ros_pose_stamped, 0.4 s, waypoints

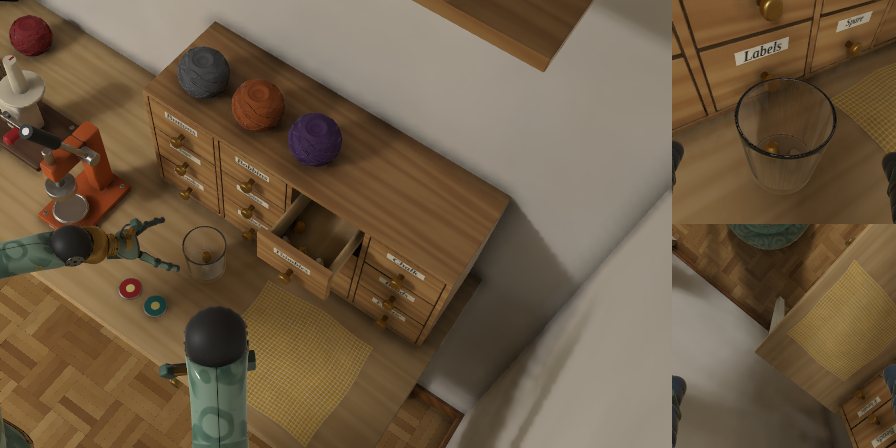R 353 59 421, 0 0 -100, 0 100 0, 83, tips 0 -50 96, 0 49 97. L 290 418 133, 86 15 -49, 17 -99 -1, 83, tips 0 50 96, 0 -49 97. Camera 355 -226 1361, 17 45 -87, 98 -19 9
right_pose: {position: {x: 0.3532, y: 0.0587, z: 0.4211}, orientation: {x: 0.000, y: -1.000, z: 0.001, w: 0.001}}
right_gripper: {position: 0.0832}
right_thumb: {thumb_x: 0.0000, thumb_y: -0.0495, thumb_z: 0.0964}
right_index: {index_x: 0.0000, index_y: 0.0490, index_z: 0.0969}
left_pose: {position: {x: 0.2897, y: 0.4176, z: 0.1328}, orientation: {x: -0.861, y: -0.071, z: -0.502, w: 0.045}}
left_gripper: {position: 0.0832}
left_thumb: {thumb_x: 0.0000, thumb_y: 0.0496, thumb_z: 0.0964}
left_index: {index_x: 0.0000, index_y: -0.0493, index_z: 0.0967}

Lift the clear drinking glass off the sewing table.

right_pose: {position: {x: 0.3530, y: 0.0588, z: 0.4211}, orientation: {x: 0.000, y: -1.000, z: 0.001, w: 0.000}}
left_pose: {position: {x: 0.2904, y: 0.4193, z: 0.1144}, orientation: {x: -0.841, y: -0.082, z: -0.532, w: 0.051}}
